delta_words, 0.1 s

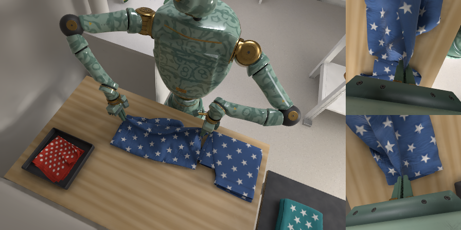R -213 1020 568, 22 94 -25, -42 -13 -90, 3. L 200 991 474, -20 97 -14, 34 20 92, 3. Base. Camera 1090, 4 86 50, 100 -5 0

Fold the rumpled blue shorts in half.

R right 6 down 12 away 10 tipright 1 close 1 L right 9 down 22 away 21 tipaway 0 close 3 B500500500
